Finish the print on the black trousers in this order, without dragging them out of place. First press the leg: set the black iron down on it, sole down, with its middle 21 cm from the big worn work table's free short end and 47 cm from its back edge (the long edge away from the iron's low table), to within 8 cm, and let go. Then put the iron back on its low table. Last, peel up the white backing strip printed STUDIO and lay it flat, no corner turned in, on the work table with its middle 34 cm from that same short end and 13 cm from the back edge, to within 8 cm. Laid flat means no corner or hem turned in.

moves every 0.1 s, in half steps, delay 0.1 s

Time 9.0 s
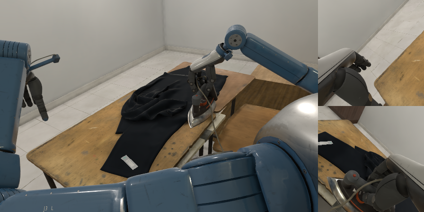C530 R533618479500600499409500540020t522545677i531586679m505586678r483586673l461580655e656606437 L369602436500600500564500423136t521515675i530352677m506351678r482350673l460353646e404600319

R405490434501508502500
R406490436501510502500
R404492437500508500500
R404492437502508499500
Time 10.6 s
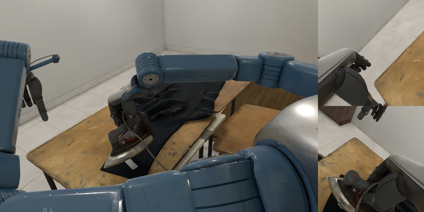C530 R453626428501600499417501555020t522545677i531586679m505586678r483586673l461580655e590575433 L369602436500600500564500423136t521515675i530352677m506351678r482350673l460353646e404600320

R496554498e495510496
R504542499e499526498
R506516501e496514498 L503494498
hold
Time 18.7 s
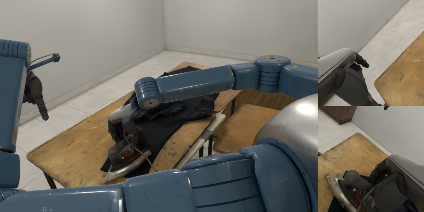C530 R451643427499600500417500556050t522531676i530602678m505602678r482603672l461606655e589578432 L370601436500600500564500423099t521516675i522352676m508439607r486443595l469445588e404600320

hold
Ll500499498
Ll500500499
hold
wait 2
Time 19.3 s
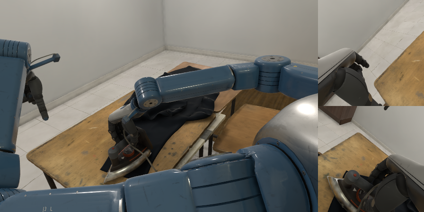C530 R451643427500600500417500556051t522530677i530602678m505602678r482603672l461606655e589578432 L370601436500600500564500423100t521516675i522352676m508438606r486443594l470445585e404600320

Rt500500499
hold
hold
hold
hold
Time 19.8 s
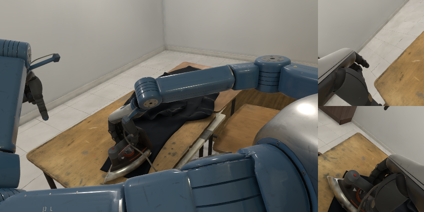C530 R451643427500600500417500556051t521530676i530602678m505602678r482603672l461606655e589578432 L370601436500600500564500423100t521516675i522352676m508438606r486443594l470445585e404600320

hold
Rt500501500
hold
Rt500501501
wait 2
Rt500499500
hold
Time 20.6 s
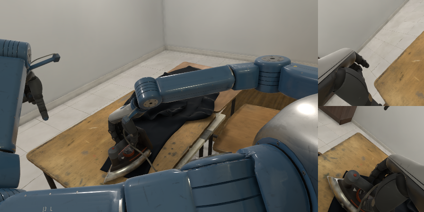C530 R451643427499600500417500556050t521531677i530602678m505602678r482603672l461606655e589578432 L370601436500600500564500423100t521516675i522352676m508438606r486443594l470445585e404600320

hold
hold
hold
hold
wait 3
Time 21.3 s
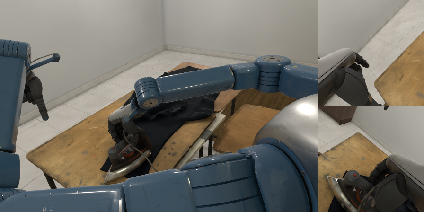C530 R451643427500600500417500556050t521531676i530602678m505602678r482603672l461606655e589578432 L370601436500600500564500423100t521516675i522352676m508438606r486443594l470445585e404600320

hold
hold
hold
Rt501500499
hold
hold
hold
hold
hold
hold
Rt500500501
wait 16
Rt500499499
Rt500504499i500498500m500497500r500497500l500497500
Rt500505500i500496500m500495500r500496500l500495500
Rt500503500r500496500l500495500
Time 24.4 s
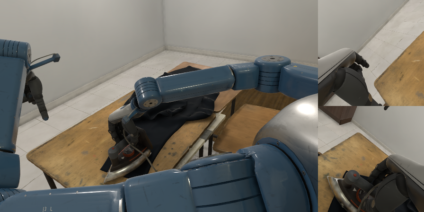C530 R451643427499600500417500556047t521532676i529601678m505601678r482602672l461604655e589578432 L370601436500600500564500423100t521516675i522352676m508438606r486443594l470445585e404600320

Rt500503500i500496500m500495500r500496500l500495500
Rt500503500i500496500m500496500r500496500l500495500
Ri500496500m500495500r500496500l500495500
Rt500503500i500496500m500495500r500496500l500495500
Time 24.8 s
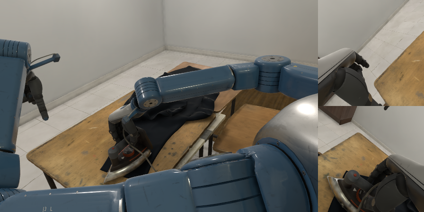C530 R451643427499600500417500556037t521536676i529596678m505594678r482596672l461598655e589578432 L370601436500600500564500423100t521516675i522352676m508438606r486443594l470445585e404600320

Rt500504500i500496500m500495500r500496500l500494500
Ri500496500m500495500r500496500l500494500
Rt500504500i500496500m500495500r500496500l500494500
Rt500504500i500496500m500501500r500496500l500494500
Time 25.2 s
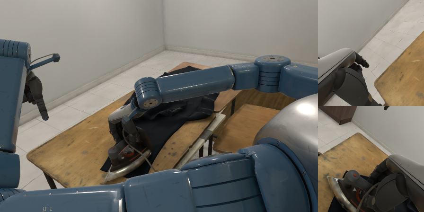C530 R451643427499600500417500556028t521540676i529591678m505589678r482591672l460590655e589578432 L370601436500600500564500423100t521516675i522352676m508438606r486443594l470445585e404600320

Rt500504500i501500500r500496500l500494500
Rt501505500i500501500r500496500l501494500
Rt501505500r500501500l501494500
Rt501504499i500497499m500498499r500499500l500504500
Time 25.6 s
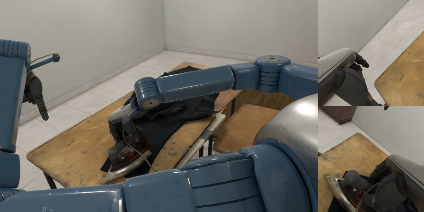C530 R451643427500600500417500556025t521544677i530591678m505590678r482588673l461582655e588578432 L370601436500600500564500423100t521516675i522352676m508438606r486443594l470445585e404600320

Rt502517495i500490497m500494498r500498499l500505500
Rt503528490i499484495m501491497r500496499
Rt504533488i499482495m501491497r500496499
hold
hold
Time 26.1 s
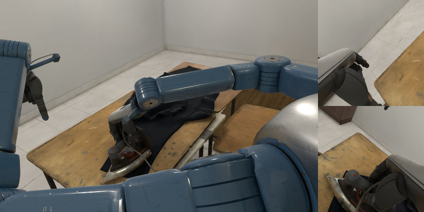C530 R451643427500600500417500556020t521547676i530589678m506588677r482588673l461586655e589578432 L370601436500600500564500423100t521516675i522352676m508438606r486443594l470445585e404600320

R502496499500502500500i499482494m500491497r501496499
hold
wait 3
R503478498 Lt500498500i500509502
R503456498 Lt500495501i500512502
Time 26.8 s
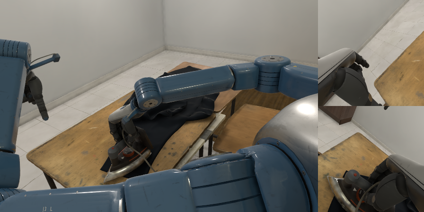C530 R451643427500600500417500556020t521547676i530589678m506588677r483588673l461586655e588578432 L370601436500600500564500423100t521516675i522352676m508438606r486443594l470445585e404600320

R504428499 Lt500492501i500513501
R511404502e496452501 Lt500491501i500511500
R531396514e518446511 Lt500490500i500510500
R555404529e542454519 Lt500490500i500510500
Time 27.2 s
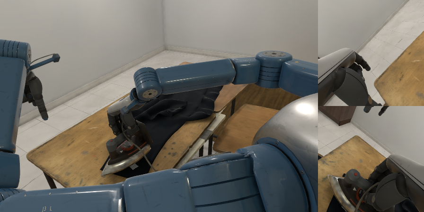C530 R452632428499600500417500556020t522547676i530589678m506588678r483588673l461586655e589573433 L370601436500600500564500423083t522507677i522368678m508438606r486443594l470445585e404599320

R581434547499498498500e568460526 Lt500490500i500510500
R595462556499496498500e585468529 Lt500490500i500510500
R603482560499494498500e595490529 Lt500489500i500511500e502504509
R603488560499494498500e597502525 Lt500489500i500511500
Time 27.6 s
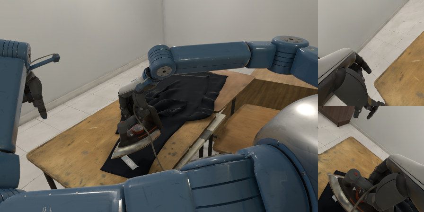C530 R466619436499600500417499555020t522547676i530589678m506588678r483587673l461586655e604564438 L370601436500600500564500423063t522494677i522381678m508438606r486443594l470445585e404600320

R605488559499492498500e599508521 Lt500489500i500511500
R603492557499492498500e592512516 Lt500489500i500510500
R603490560499492498500e591508511 Lt500489500i500511500
R605494559499492498500e592510506 Lt500490500i500510500e503504508
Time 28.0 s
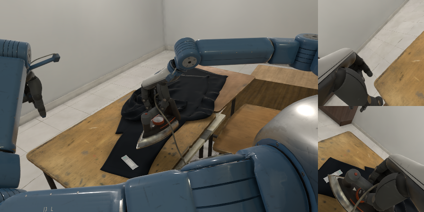C530 R487618449499600500414499550020t522547676i529589678m506588678r483587673l461586655e626565443 L370601436500600500564500423042t522480677i522395678m508438606r486443594l470445585e403600320

R605494559499492498500e594512502 Lt499490500i499504500
R603492557499492498500e586510498 Lt499490500i499503500
R602488558499490498500e584510494 Lt500497499i500505499m500500499
R603488557499490498500e581510491 Lt501489497i502516496m500500496r499500497l500499497
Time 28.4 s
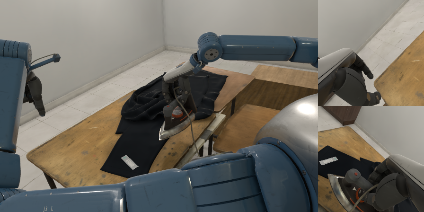C530 R508619461499600500411499545020t522547676i529589678m506588678r483587673l461586655e648567444 L370601436500600500564500423025t521467677i522403678m508438606r486443594l470445585e404600320

R603490557499490498500e577508489 Lt501499500i500501500m500499500r499500500l501500500
R603492557499490498500e570510487 Lt500499501m500500502r500500501
R602492558499490498500e566510485 Lt500500501i499499501m500500502r500500501l500500501
R602490558499492498500e562508483 L504496495t501487497i501513496m500500496r500499497l500499497
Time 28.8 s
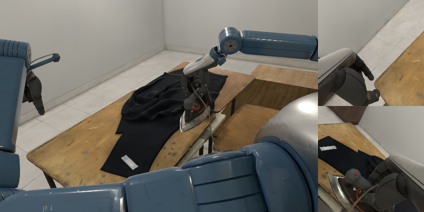C530 R530619473500600500408500538020t522547676i529589678m506588678r483587673l461586655e666570441 L370601436500600500564500423019t522463676i522407678m509438605r486443593l470445584e403600319

R602488558500492500500e557508482 L514500482502500499500t500499500i500499500m500500501r500500501l501500500
R601490557500490500500e551512481 L526506468503500498500t499504501i499493501m499500502l501501501e499504488
R592490548499490498500e539512485 L535514456504500495500r500500502e493498445
R580490542499492498500e529508488 L538516454505500494500i500496501e498508444
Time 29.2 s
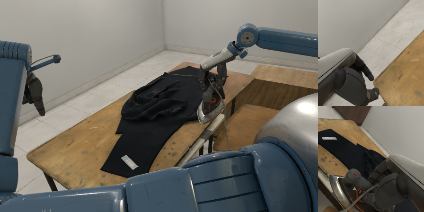C530 R550618486499600500405499531020t522547676i529589678m506588678r483587673l461586655e681572437 L372602433501600501564500423015t522459676i522409677m509438605r486443594l470445584e403600315

R569490538500494497500e523504490 L537514449505498494500e507532460
R565492536500496497500e517504492 L540518450504498492500e514550472
R561494534499496498500e517502492 L539518453503500490500
R560492533500494500500e511500494 L542518453503500490500
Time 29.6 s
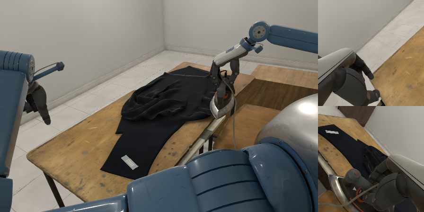C530 R566618495500600500404500527020t523547676i529589678m506588678r483587673l461586655e688574434 L380605424504600506565502424019t521462676i523405678m508438606r486443594l470445585e404606303

R569488538502494499500 L548520444506500488500
R585486546502494499500 L558520431509500486500
R597494552499492498500 L566532422510500483500m499500500
R601492557499492498500e508502497 L568532424510498483500
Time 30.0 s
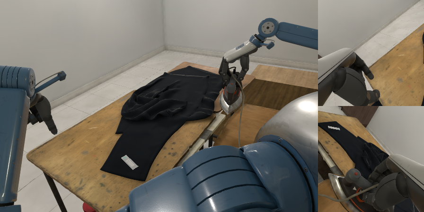C530 R580618504500600500403500522020t523547676i529589678m506588678r483587672l461586655e694574431 L390609414511599513565502424019t521462676i523405678m508438606r486443594l470445585e411621295

R599492558500492500500e506500495 L568538424508498481500i501500500
R601494557502494499500e502500499 L567544426510500480500m499500500e575594470
R597508552500494497500e497502500 L570546430510500480500
R593530550500494497500e491512504 L570556434510500480500m499500500
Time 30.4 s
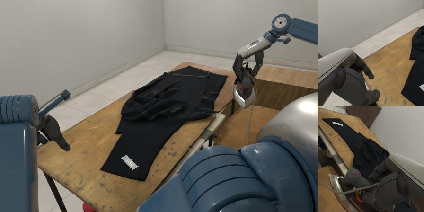C530 R601618516499600500401499517020t523547676i529589678m506588678r483587672l461586655e697575429 L404617399522595523567503426020t521462676i524405678m507438606r486443594l470445585e426643287

R575556543500494497500e486520505 L571558441510502483500i500499500
R554580532e485538504 L569566445510502483500i501499500m499500500
R530598517500498497500e486546501 L567570452510500483500
R512604506e487544500 L565574456510500483500i501500500m499500500
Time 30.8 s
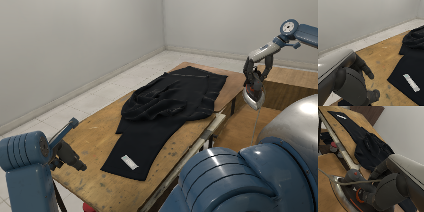C530 R617631526500600500401500513020t523547676i529589678m506588678r483587672l461586655e696580429 L419629387532589532568502426020t521462676i525405678m506438606r486443594l470445585e448662278

R502598499e487542500 L559570463508500487500
R498586497e484540502 L551564471506500491500
R498568497e486532501 L540554480504500492500m499500500
R498548497e488524501 L529542485
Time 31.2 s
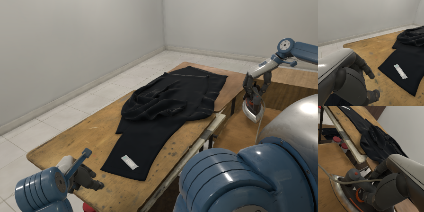C530 R619653527501600499401501512020t523547676i529589678m506588678r483587672l461586655e695590429 L432644380539584538568501427020t521462676i526405678m506438606r486443594l470445585e473673270

R500524497e491514502 L517526490502500496500
R500504497e492506503 Li500499500
Re494500502 L502500496m499500500
Li501500500
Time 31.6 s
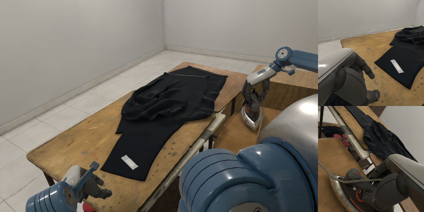C530 R619661527501600500401501512020t523547676i529589678m506588678r483587672l461586655e694593428 L436650378542582540569500427020t521462676i526405678m505438606r486443594l470445585e482676267

Li501500500
Rt501532488i499481494m500491497r500497499l500499500 Lm499500499
L499498498
R498490497 L498500497m499500500
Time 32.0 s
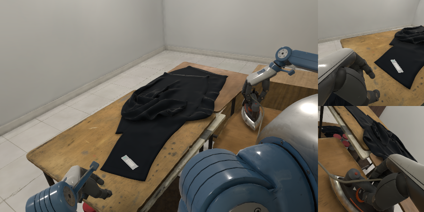C530 R619661527501600500401501513020t523547676i529589678m505588678r483587672l461586655e694593428 L436650378542582539568500427020t521462676i528405678m504438606r486443594l470445585e482676267

hold
Lm499500500
Lm499500500
Li501500500
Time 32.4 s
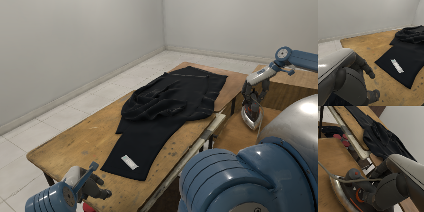C530 R618661526501600500401501512020t523548676i529590678m505588678r482587672l461585655e694593428 L436650378542582539568500427020t521462676i528405678m503438606r486443594l470445585e482676267

Lm499500500
R499494498 Lm499500500
R499500498 Lm499500500
R499504496 Lm499500500
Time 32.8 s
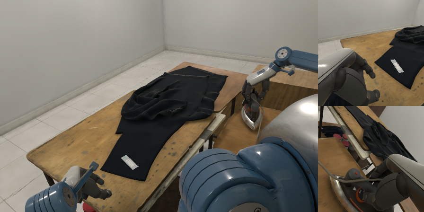C530 R618662527501600500401501513020t523548676i529590678m505588678r482587672l461585655e694593428 L436650378542582539568500427020t521462676i530405678m503438605r486443594l470445585e482676267

R500502497 Lm499500500
R500500497 Lm499500500
R500502497 Lm499500500
R500506497 Li500499500m498500500
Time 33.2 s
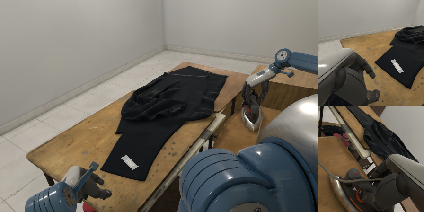C530 R618664526501600500401501512020t523548676i529590678m505587678r482586672l461585655e694594428 L436650378542582539568500427020t521462676i530405678m502438605r486443594l470445585e482676267

R500506497
R500492497 Li501500500
R500490497500500500500
Rt502532487i500480493m501490496r500497499l500499500
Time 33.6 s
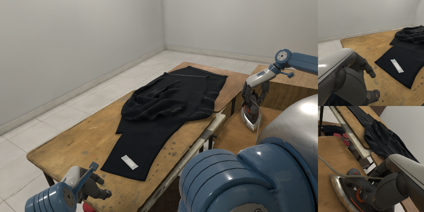C530 R618664526501600500401501512019t523548676i529590678m505587678r482586672l461585655e694595428 L436650378542582539568500427020t521462676i531404678m501438605r486443594l470445585e482676267

hold
Lr499500500
hold
R499496498t502532488m501491496
Rt501522492i500486495m501496497r500501500l499504500 Li499500500
Rt499501498i500500499m500506499r500509500l500511500
Rt498485500i500511499m500508499r500509500l499518500
